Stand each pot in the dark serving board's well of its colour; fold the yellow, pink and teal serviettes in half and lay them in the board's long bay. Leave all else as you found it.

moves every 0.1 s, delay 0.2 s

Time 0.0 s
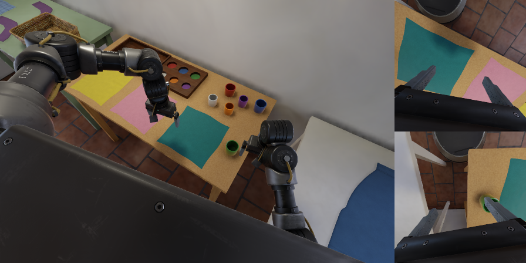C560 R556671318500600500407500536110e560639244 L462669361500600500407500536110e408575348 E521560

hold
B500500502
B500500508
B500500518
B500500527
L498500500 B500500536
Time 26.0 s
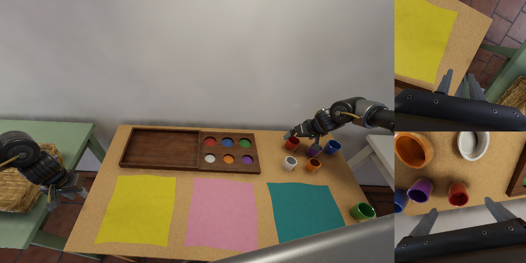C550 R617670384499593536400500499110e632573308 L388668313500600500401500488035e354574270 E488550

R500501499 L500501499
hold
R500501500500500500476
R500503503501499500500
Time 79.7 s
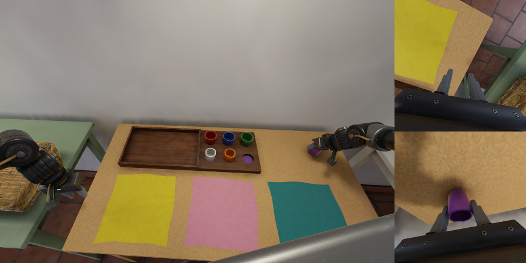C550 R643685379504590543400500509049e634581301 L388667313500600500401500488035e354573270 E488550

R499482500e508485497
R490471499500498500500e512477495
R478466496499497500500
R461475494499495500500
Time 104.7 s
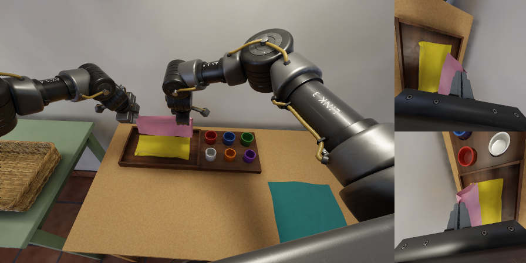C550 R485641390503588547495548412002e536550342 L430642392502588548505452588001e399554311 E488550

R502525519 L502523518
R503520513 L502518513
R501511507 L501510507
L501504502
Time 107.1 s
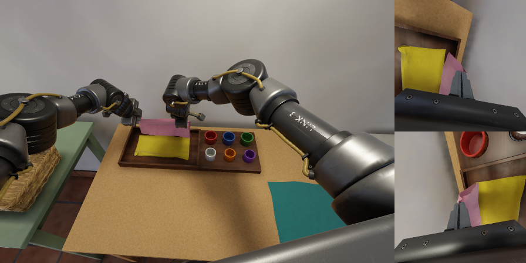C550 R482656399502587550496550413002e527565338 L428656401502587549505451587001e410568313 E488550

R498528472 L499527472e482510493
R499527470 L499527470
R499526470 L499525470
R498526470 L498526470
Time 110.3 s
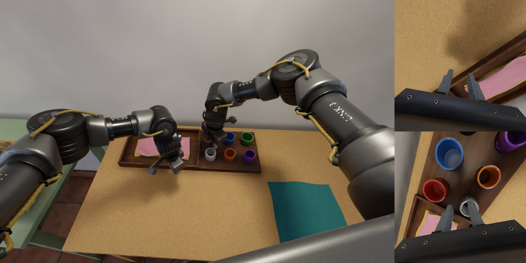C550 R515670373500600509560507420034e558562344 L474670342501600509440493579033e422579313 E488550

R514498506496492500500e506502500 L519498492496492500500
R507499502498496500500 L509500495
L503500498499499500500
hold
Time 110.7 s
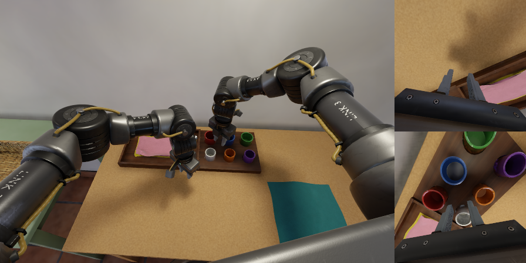C550 R524669377500600500573500432034e561561344 L487669336500600500426499568033e435577314 E488550

hold
R500500500
B500500498
B500500490
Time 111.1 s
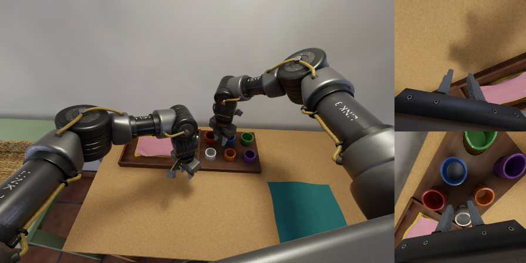C550 R524669377500600500574500432034e562561344 L487669336500600500426500567033e436577314 E488550

B500500479
L501499500 B500500468
R503500500 B500500459
B500500449
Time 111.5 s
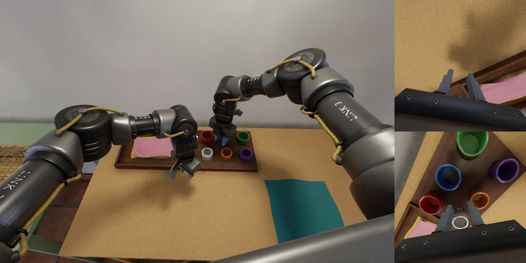C550 R524669377500600500574500432034e561562345 L487669336500600500426500567033e436577313 E488550

L501500500 B500500440
R501500499 L501500500 B500500433
B500500429
B500500424
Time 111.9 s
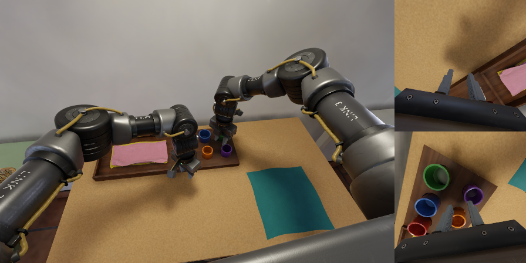C550 R525669377500600500574500432034e559561346 L487669336500600500426500567033e434577312 E488550

B500500420
B500500420
B500500419
B500500420
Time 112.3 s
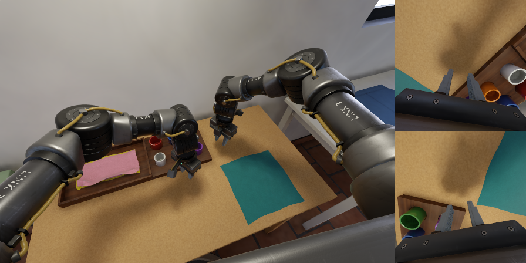C550 R525669377500600500573500432034e558562346 L487669336500600500426500567033e434577312 E488550

B500500423
B500500428
B500500434
B500500440
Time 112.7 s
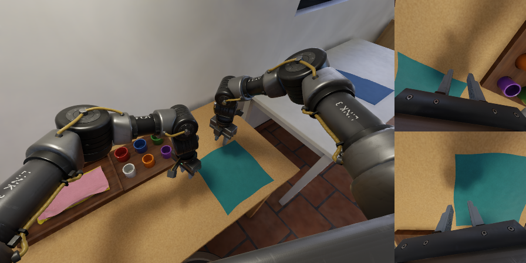C550 R525669377499600500573500432034e558562346 L487669336500600500426500567033e434577312 E488550

B500500449
B500500458
R498499500 B500500468
B500500479
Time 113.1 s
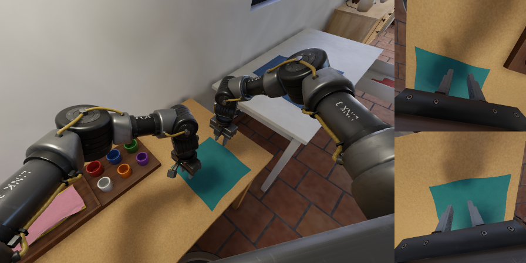C550 R525669377499600500574500432034e560562345 L487669336499600500426500567033e435577313 E488550

L498500500 B500500490
R498500500
hold
hold
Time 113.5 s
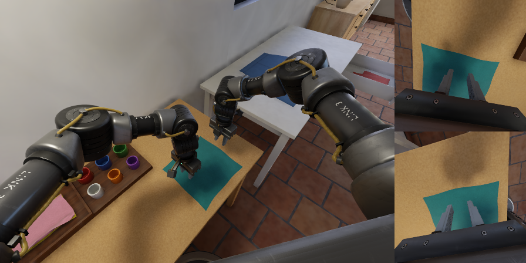C550 R524669377499600500573500432034e561561344 L487669336499600500426500567033e436577314 E488550

hold
hold
R500508498 L500508498
R498518497 L499518496
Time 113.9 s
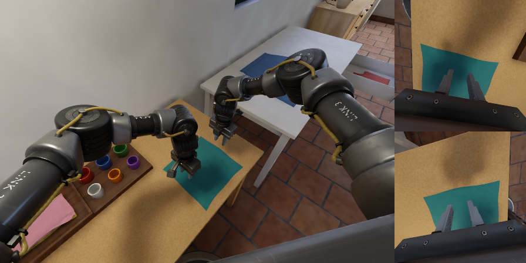C550 R524669377500600500573500432034e561562344 L487669336500600500426500567033e436577314 E488550

R497532496500499500500 L498531494500499500500
R497538497e491535494 L498538495
R500536497500499499500 L498536496
R500526498 L499526498
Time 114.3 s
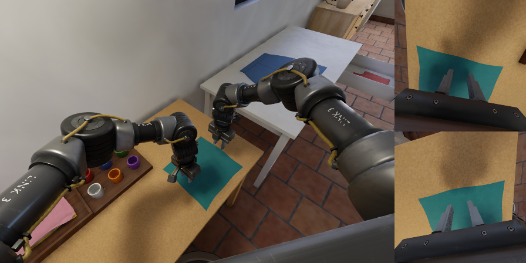C550 R523678376500600500574500433034e560567344 L487677335500600500426500567033e437581313 E488550

R500513499 L500513499
L500505499
hold
hold
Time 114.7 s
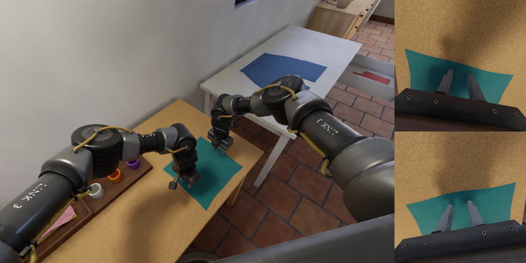C550 R523687375500600500574499433034e556577341 L486687334500600500426500567033e439588310 E488550

hold
R500503501500500501500 L500502500
R499507501 L500507500
R499510500 L500510500499500500500
R499509500 L500509500
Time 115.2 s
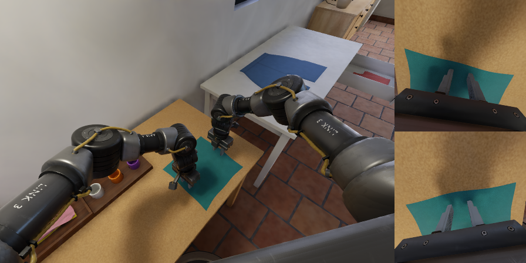C550 R523687375500600500574500433034e556577341 L486687334500600500426500567033e439588310 E488550

R500508500499500500500 L500507500
R500506500 L500505500
R500504500 L500504500
R500504500 L500504500
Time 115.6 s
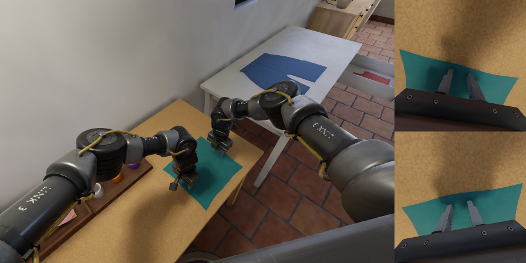C550 R523691375499600499574500433034e554580340 L486691334500600499426500567033e441591309 E488550

R500504500 L500504500
hold
hold
hold
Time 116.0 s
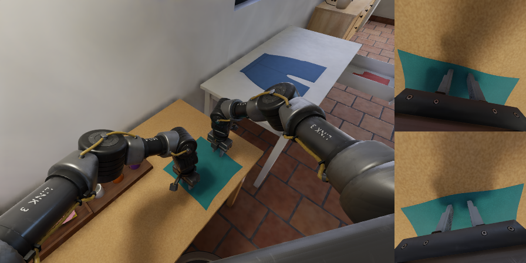C550 R523691376500600499574500433034e554581340 L487691335499600499426500567033e442591309 E488550

R500504500500500501492 L500504500500500499492
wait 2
R499503501500500500492 L500503500499500500492
hold
R499504501500500500492 L500504500499500500492
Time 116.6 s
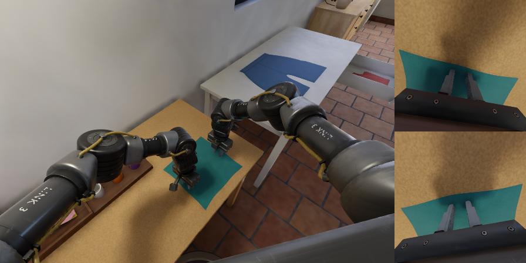C550 R523691376499600499574500433027e554581341 L486691335500600500426500567027e441591309 E488550

hold
R500504500500500501495 L501503499500500499494
R500503500
R500504500499500500497 L500503500499500500497
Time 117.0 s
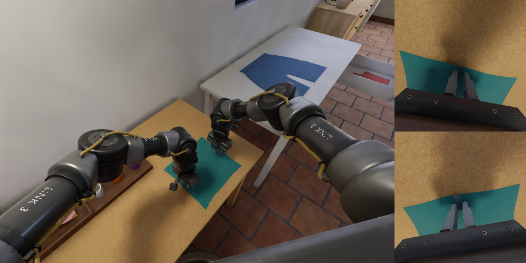C550 R523691376500600500574500433013e554581340 L486691335499600499425500567014e442591309 E488550

L500504500499500500500
R500504500500500500497
hold
L500503499
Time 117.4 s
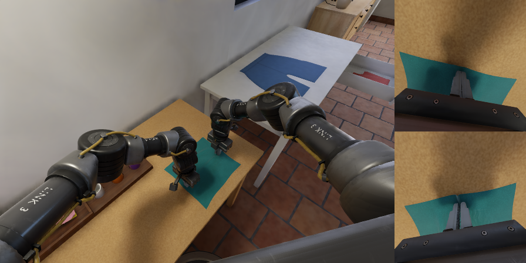C550 R523691376500600499574500433005e554581340 L486691335500600499426500567000e441591309 E488550

hold
hold
L500504500
hold
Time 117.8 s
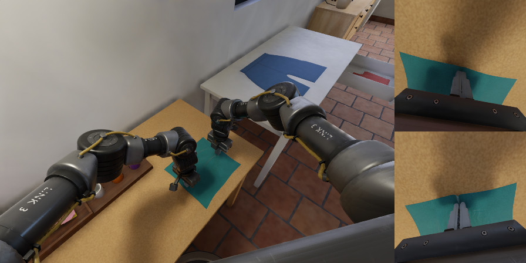C550 R523691376499600499574500433002e554581340 L486691334500600499425500567000e441591309 E488550

hold
L500503499
hold
hold
L500504500
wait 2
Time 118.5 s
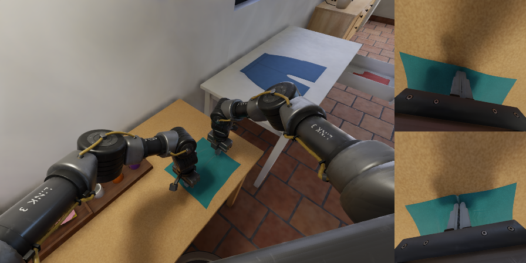C550 R523691376499600499574500433002e554581340 L486691334500600499425500567000e441591309 E488550

hold
L500503499
hold
hold
L500504500
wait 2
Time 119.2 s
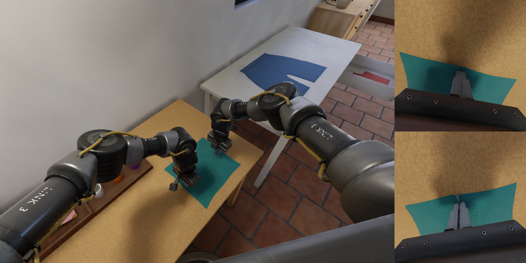C550 R523691376499600499574500433002e554581340 L486691334500600499425500567000e441591309 E488550

hold
L500503499
hold
L500504500
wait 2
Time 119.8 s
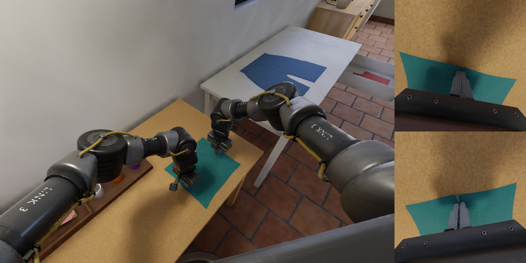C550 R523691376499600499574500433002e554581340 L486691334500600499425500567000e441591309 E488550

hold
L500503499
R501505500
hold
R501504500 L500504500
hold
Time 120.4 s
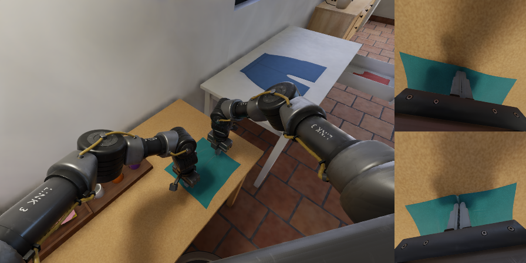C550 R523691376499600500574500433002e554581340 L486691334500600499425500567000e441591309 E488550

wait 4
R501505500 L500503499
hold
hold
hold
L500500500500500500508
L500498500500500500517
L500495501
L500491501500500500518
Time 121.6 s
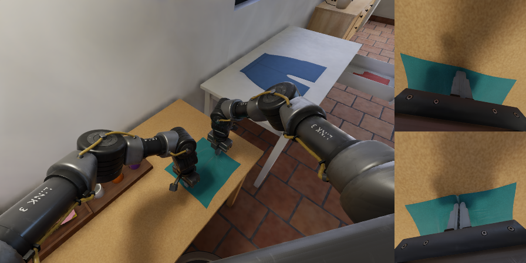C550 R523691376499600499574500433002e554581340 L486691334500600500426500567005e441591309 E488550

L500490501
L500491500500500500505
L500494501
L500496501
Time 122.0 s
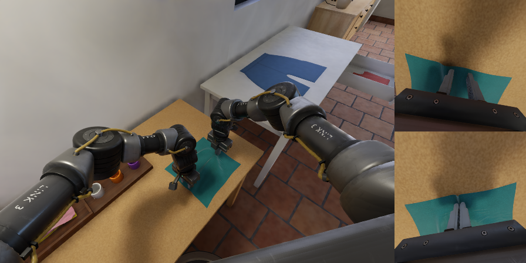C550 R523691376499600499574500433002e554581340 L486688334500600500426500567030e440590310 E488550

hold
hold
L500500501
hold
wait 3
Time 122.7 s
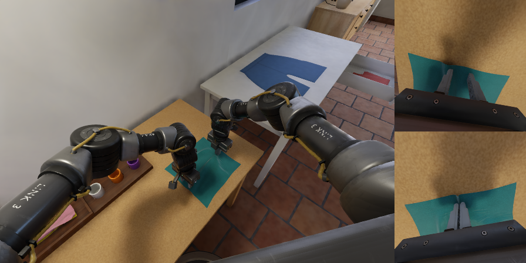C550 R523691376499600499574500433002e554581340 L486686334500600500425500567035e439588310 E488550

L500501501
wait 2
L501504502500500499500
L501510502501500498500
L500514501502500497500
L500513501502500497500
L500509501502500498500
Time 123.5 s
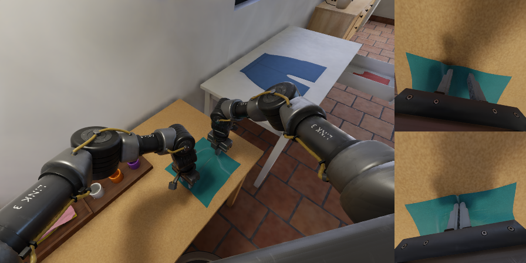C550 R523691376499600499574500433002e554581340 L487687335501600501425501567035e438589310 E488550

L500506501
L501505501
L501505501
hold
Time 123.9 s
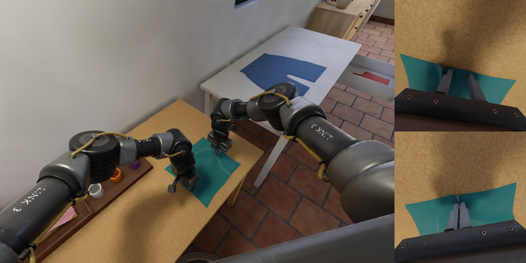C550 R523691376499600499574500433002e554581340 L487691335504600503425501567035e437592309 E488550

L501504501
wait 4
L501503501500500500492
hold
hold
L501504501
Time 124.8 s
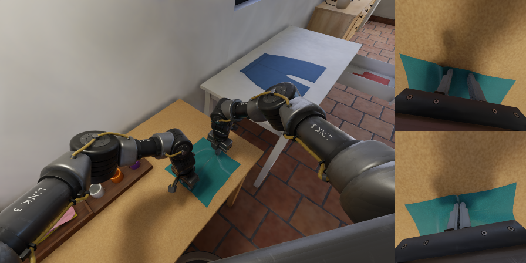C550 R523691376499600500574500433002e554581341 L487691335503600503425500567035e437592309 E488550

L500504500500500499492
hold
L500504500499500500492
hold
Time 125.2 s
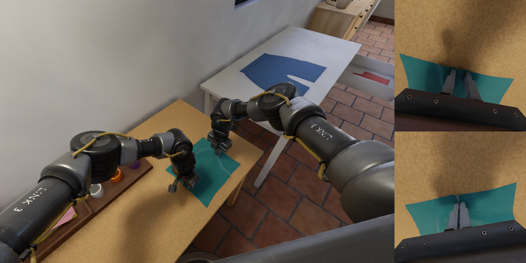C550 R523691376499600500574500433002e554581341 L487691335503600504425500567021e437592309 E488550

L501504500499501500494
hold
L501503500500500499497
hold
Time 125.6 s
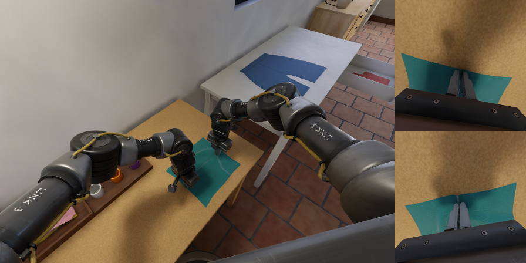C550 R523691376499600500574500433002e554581341 L486691335503600503426500567008e437592309 E488550

L500504500500500500497
hold
hold
hold
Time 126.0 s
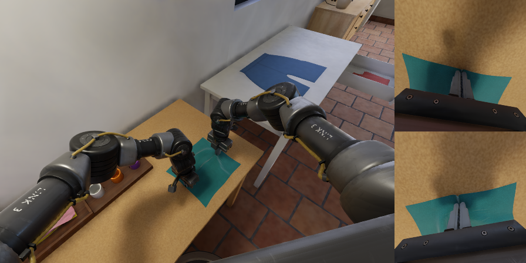C550 R523691376499600500574500433002e554581341 L487691335504600503426501567002e437592309 E488550

R498498502 L498498502
R496490505 L495490505
R491476509 L491476509
R488465510 L488464511
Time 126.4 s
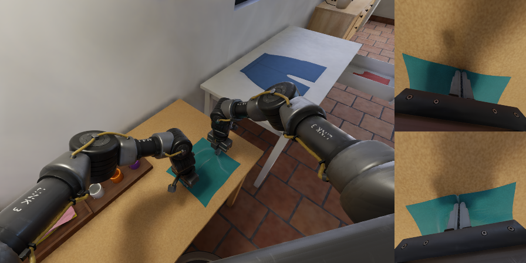C550 R523691376499600499574500433002e554581340 L486690335503600503426500567002e436592309 E488550

R484456512 L485456512
R484453513 L484453514
R483451515 L483451516e482465510
R483451515 L483451516e485459510
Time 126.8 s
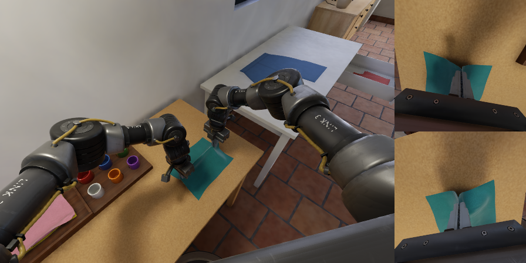C550 R518676380499600500574500433002e552573342 L481676339504600503426500567002e430584312 E488550

R484452515 L484452515e488454509
R484452514 L484452515e488449506
R485455513 L485454514e491449504
R486459512 L486459512e493456503
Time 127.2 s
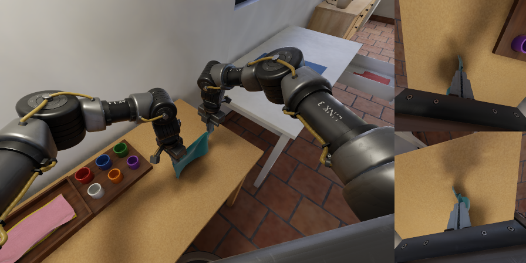C550 R511657386499600499574500433002e547560343 L475656346503600503426500567002e423568315 E488550

R490470509 L490469509e494472501
R493479507 L493479507e495483500
R497490503 L497490504
hold
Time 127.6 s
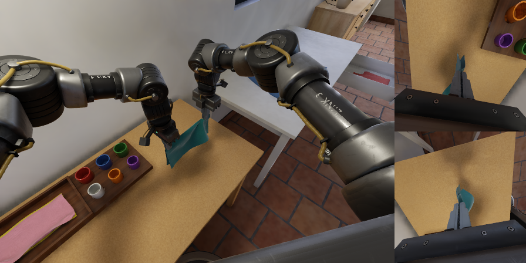C550 R506643390499600499574500433002e540551343 L470642350503600503426500567002e420551317 E488550

hold
hold
R500501500
hold
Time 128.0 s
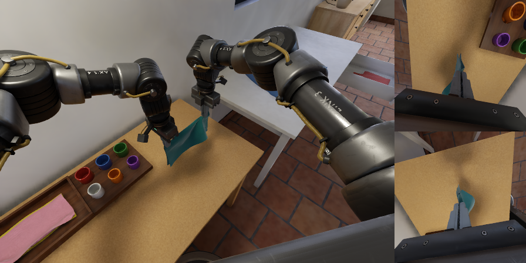C550 R505640391499600499574500433002e539550342 L469639351503600503426500567002e420549317 E488550

hold
hold
hold
L500499499
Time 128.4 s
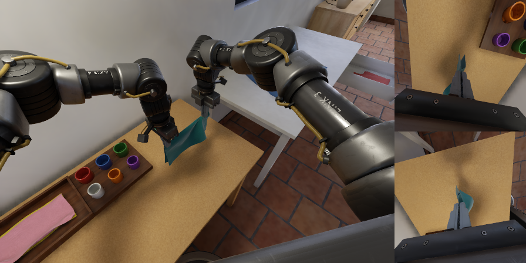C550 R506640391499600499574500433002e539550342 L469639351503600503426500567002e420549317 E488550

hold
hold
L500500499
hold
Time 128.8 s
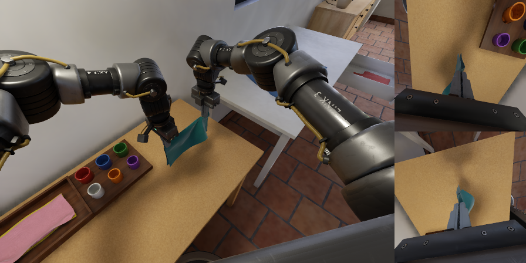C550 R505640391499600499574500433002e538550342 L469639351503600503426500567002e420549317 E488550

hold
hold
hold
hold
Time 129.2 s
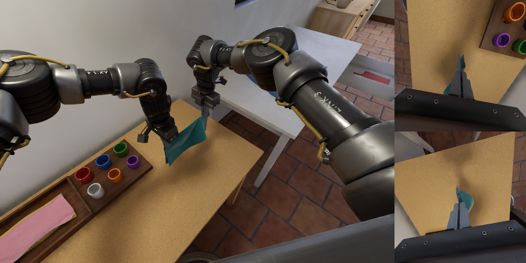C550 R505640391499600499574500433002e539550342 L469639351503600503426500567002e420549317 E488550

hold
hold
hold
hold
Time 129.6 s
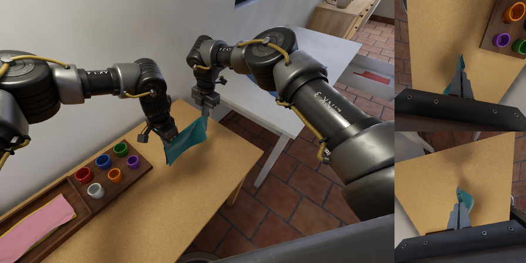C550 R505640391499600499574500433002e539550342 L469639351503600503426500567002e420549317 E488550

hold
B500500505
B500500514
B500500526
R497499499 L498500500 B500500537
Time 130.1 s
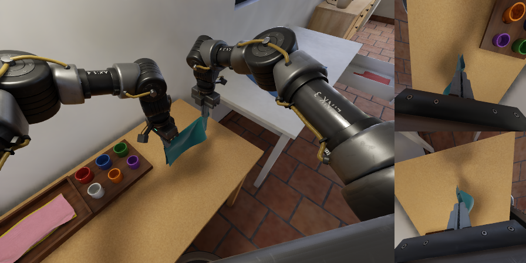C550 R505640391499600499574500433002e538550342 L469639351503600503426500567002e420549317 E488550

L497500499 B500500547
L497500499 B500500555
R499500500 B500500562
R499500500500499500500 B500500569
